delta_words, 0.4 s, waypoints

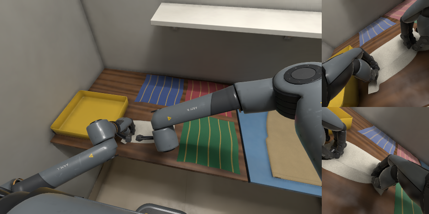R -3 612 323, -11 99 1, 18 1 98, 0, tips 18 43 120, 24 57 124, 6 55 121, -14 43 56. L -143 614 341, 13 99 -2, -17 0 -98, 0, tips 16 -47 119, 24 -54 123, 6 -55 121, -14 -42 56. Base. Head 11 50. Camera 628, 0 77 64, 100 0 0

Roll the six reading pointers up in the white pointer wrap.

R right 2 down 5 away 1 tipaway 0t502516494i499487496m500496498r500499501 L left 2 down 6 away 2 tipaway 0t500502504i500505501m500502504r500502510 B500500500 E501503
